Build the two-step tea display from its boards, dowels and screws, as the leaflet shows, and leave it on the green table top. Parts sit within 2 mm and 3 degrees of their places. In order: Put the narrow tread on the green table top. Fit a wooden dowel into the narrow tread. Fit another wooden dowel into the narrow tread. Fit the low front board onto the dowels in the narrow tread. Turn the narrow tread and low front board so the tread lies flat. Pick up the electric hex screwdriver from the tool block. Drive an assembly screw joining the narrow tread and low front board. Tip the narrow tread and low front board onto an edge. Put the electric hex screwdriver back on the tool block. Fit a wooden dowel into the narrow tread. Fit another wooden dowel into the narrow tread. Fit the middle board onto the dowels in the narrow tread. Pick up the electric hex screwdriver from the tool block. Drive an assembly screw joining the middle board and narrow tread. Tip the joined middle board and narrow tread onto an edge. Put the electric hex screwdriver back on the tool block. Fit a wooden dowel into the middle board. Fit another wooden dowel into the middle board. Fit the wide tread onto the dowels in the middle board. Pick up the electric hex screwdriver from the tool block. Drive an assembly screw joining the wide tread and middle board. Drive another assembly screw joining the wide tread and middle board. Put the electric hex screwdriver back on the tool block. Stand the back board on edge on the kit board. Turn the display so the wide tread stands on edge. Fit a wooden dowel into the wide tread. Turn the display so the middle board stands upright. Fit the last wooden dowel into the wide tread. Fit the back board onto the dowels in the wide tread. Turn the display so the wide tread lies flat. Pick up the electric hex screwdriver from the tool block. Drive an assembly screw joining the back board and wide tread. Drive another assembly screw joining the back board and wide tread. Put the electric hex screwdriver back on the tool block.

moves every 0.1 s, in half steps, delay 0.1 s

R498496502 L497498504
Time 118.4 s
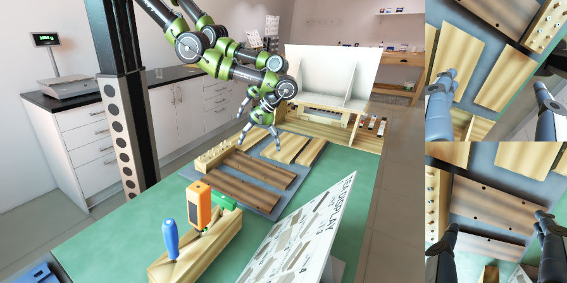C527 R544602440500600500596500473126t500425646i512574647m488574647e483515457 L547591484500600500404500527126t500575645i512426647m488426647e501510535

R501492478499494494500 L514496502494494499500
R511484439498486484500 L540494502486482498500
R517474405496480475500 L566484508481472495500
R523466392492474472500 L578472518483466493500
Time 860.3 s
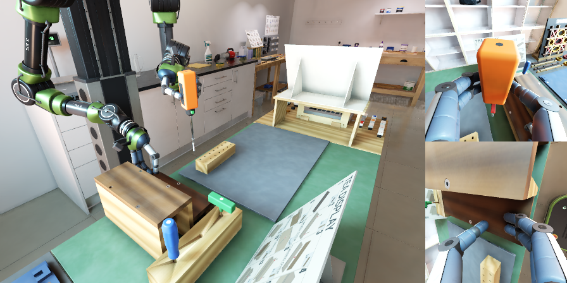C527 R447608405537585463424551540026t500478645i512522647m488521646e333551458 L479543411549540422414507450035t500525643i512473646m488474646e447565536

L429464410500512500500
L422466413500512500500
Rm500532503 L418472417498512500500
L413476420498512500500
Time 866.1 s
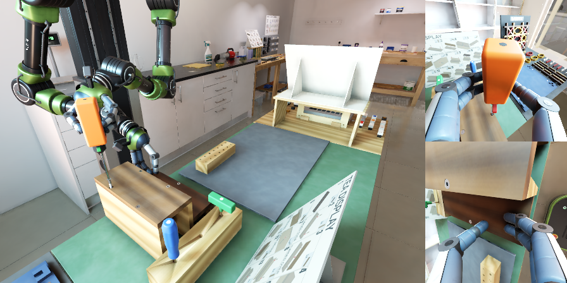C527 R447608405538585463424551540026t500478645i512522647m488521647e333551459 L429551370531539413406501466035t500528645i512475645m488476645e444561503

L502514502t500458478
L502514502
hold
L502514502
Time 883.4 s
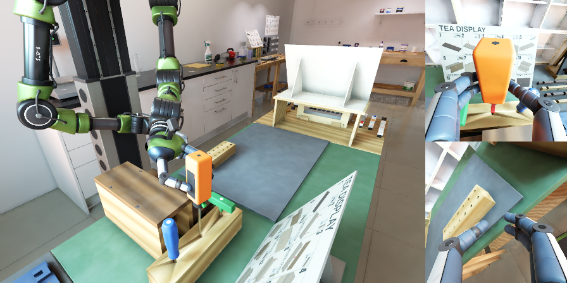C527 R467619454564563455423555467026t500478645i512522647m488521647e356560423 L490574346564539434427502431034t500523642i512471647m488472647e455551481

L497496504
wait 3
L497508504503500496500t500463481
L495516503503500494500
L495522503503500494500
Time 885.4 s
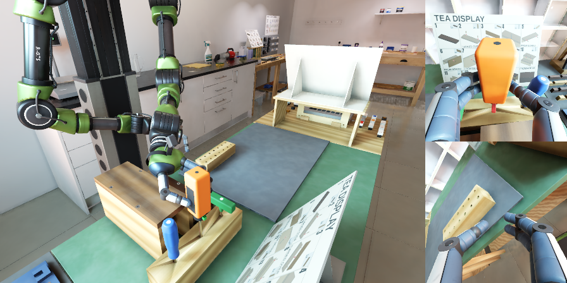C527 R467619454564563455423555467026t500478645i512522647m488521647e356560423 L489586346565538434427506431035t500525643i512472647m488473647e455550479

L499536504
L499534504
L499522504
hold
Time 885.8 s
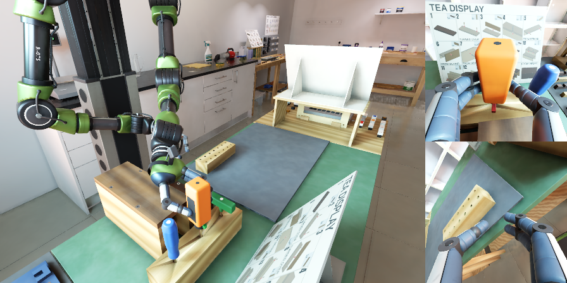C527 R467619454564563455423555467026t500478645i512522647m488521647e356560423 L489592346565538434427506431035t500525643i512472647m488473647e455549478

hold
hold
L498498502t500470488i500530488m500529488
Lt500489497i500511497m500511497
Lt500501500i500499500m500499500
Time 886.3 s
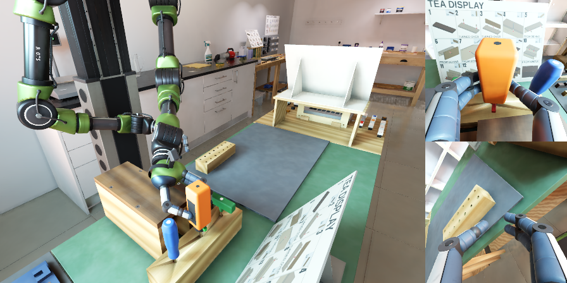C527 R467619454564563455423555467026t500478645i512522647m488521647e356560423 L489593346565538434427506431035t500525643i512472647m488473647e455549478

Lt500501500i500498500m500498500
Lt500502500i500497500m500497500
L499498504t500503500i500496500m500496500
Lt500510501i500492500m500491500
Li500494500m500493500
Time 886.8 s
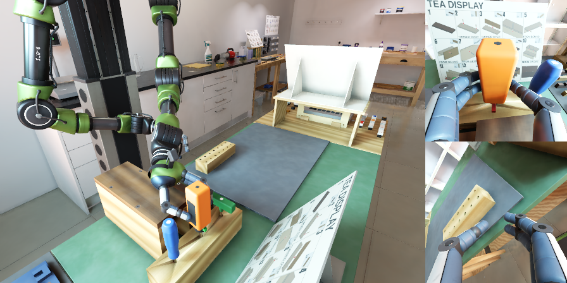C527 R467619454564563455423555467026t500478645i512522647m488521647e356560423 L489593346565538434427505431044t500530644i512468647m488469647e455549477

Lt500506501
hold
Lt500501501
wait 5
L495494507
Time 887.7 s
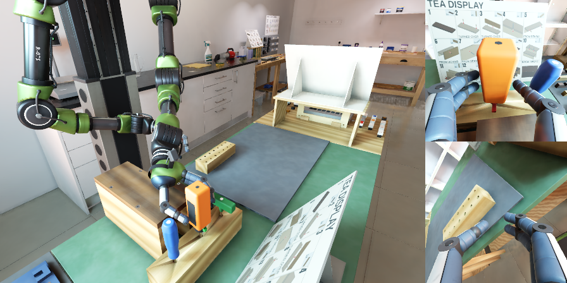C527 R467619454564563455423555467026t500478645i512522647m488521647e356560423 L489593346565538434427506431058t500538646i512463647m488463647e455549478

L476484525
L457472546
L442460560
L442452564
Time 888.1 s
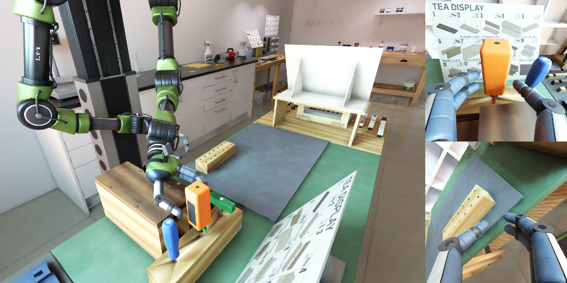C527 R467619454564563456423555467026t500478645i512522647m488521647e356560423 L483589352565538434427506432058t500538646i512463647m488463647e452554486

L442440562
L444428560
L446420559
L449424555
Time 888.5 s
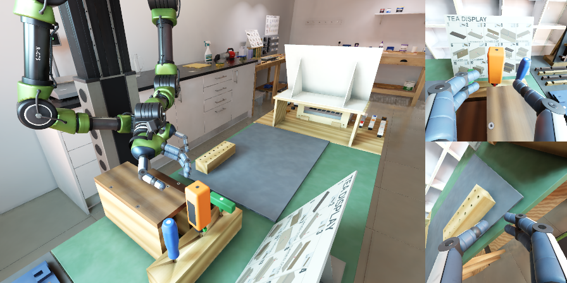C527 R467619454564563455423555467026t500478645i512522647m488521647e356560423 L474579361565538434427505432058t500538646i512463647m488463647e450558495

L466446539
L483472520
hold
hold
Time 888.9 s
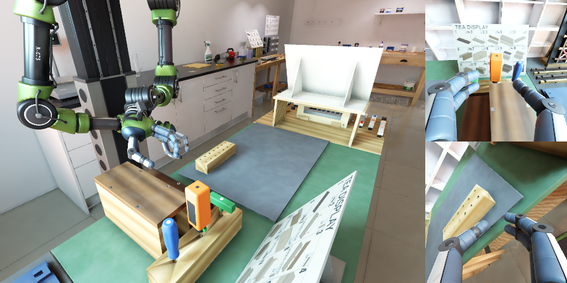C527 R467619454564563455423555467026t500478645i512522647m488521647e356560423 L468571367565538434427505431058t500538646i512463647m488463647e448561502

hold
hold
hold
hold
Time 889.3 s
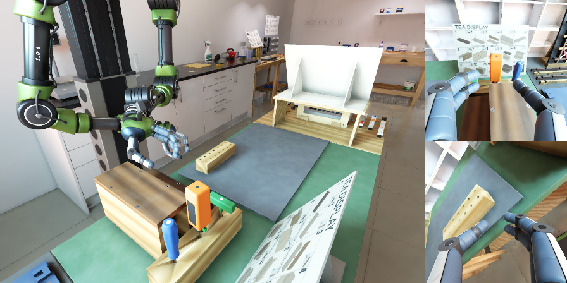C527 R467619454564563455423555467026t500478645i512522647m488521647e356560423 L468571367565538434427506431058t500538646i512463647m488463647e448561502

hold
hold
hold
hold
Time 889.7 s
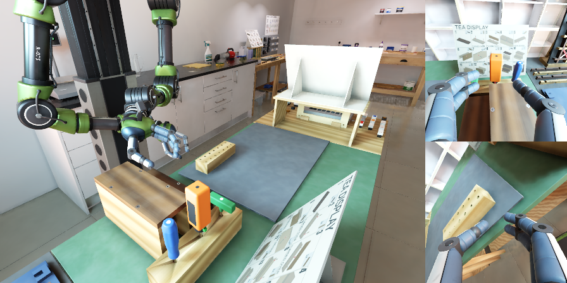C527 R467619454564563455423555467026t500478645i512522647m488521647e356560423 L468571367565538434427506431058t500538646i512463647m488463647e448561501

hold
hold
hold
hold
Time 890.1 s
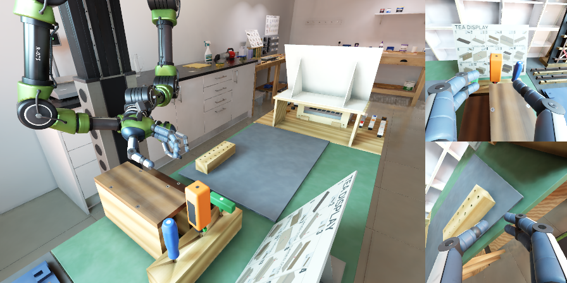C527 R467619454564563455423555467026t500478645i512522647m488521647e356560423 L468571367565538434427506431058t500538646i512463647m488463647e448561501

done
